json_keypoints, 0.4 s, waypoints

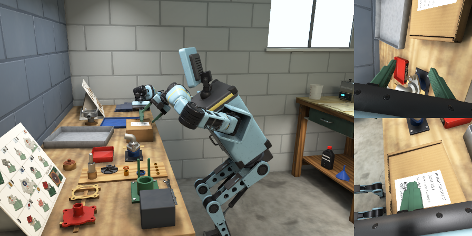R 546 -82 109, 1 67 -74, 100 -2 0, 0. L 518 105 179, 71 -14 -70, -68 13 -72, 70. Base. Camera 645 1644 578, -18 -95 -26, -98 18 1
{"right": {"points": [544.3, -162.4, 197.9, 535.9, -81.8, 108.8, 555.9, -82.2, 108.9]}, "left": {"points": [433.4, 121.7, 262.2, 487.3, 111.1, 146.5, 548.6, 99.4, 210.9]}, "base": [0.0, 0.0, 0.000]}

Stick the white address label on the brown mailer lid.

{"right": {"points": [520.7, -162.7, 184.4, 512.1, -82.1, 95.3, 532.0, -82.4, 95.3]}, "left": {"points": [433.4, 121.7, 262.6, 487.4, 111.4, 146.9, 548.7, 99.8, 211.3]}, "base": [-0.1, 0.0, 0.000]}
